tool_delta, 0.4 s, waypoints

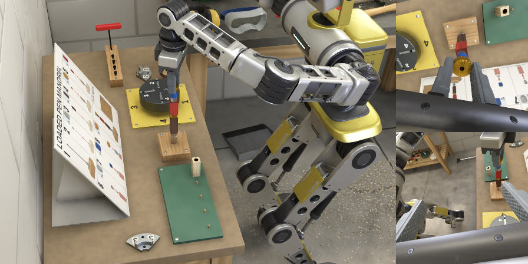R -19 755 1430, 37 54 -76, -92 11 -37, 110. L -38 914 1208, 0 100 0, -23 0 -97, 26. Base. Camera 1146, 2 66 75, 100 -3 0

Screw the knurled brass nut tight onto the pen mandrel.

R500500500 L499501500500500500512 B500500500
